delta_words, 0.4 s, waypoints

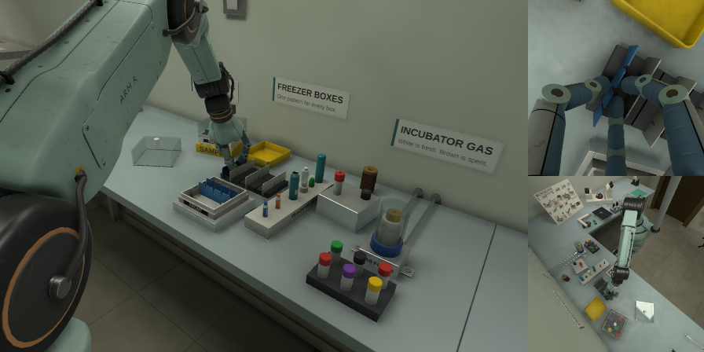R -65 427 880, 20 95 25, 79 -1 -62, 16, tips 0 -16 147, 13 8 146, -14 8 147. Base. Camera 469, 2 47 88, 100 -4 0

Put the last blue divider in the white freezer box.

R down 2 tipaway 0 close 1t500503500i499499500m502499500
